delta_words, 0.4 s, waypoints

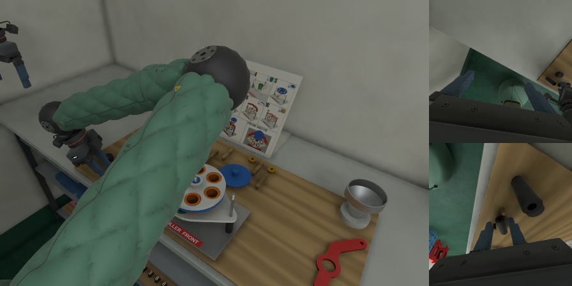R -315 611 619, 44 90 -2, 3 0 100, 33. L -624 409 800, 0 100 0, 94 0 -33, 110. Base. Camera 647, 3 62 78, 100 -4 0

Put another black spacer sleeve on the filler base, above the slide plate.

R right 6 down 11 tipaway 0 L down 1 away 1 tipaway 0 B500500500
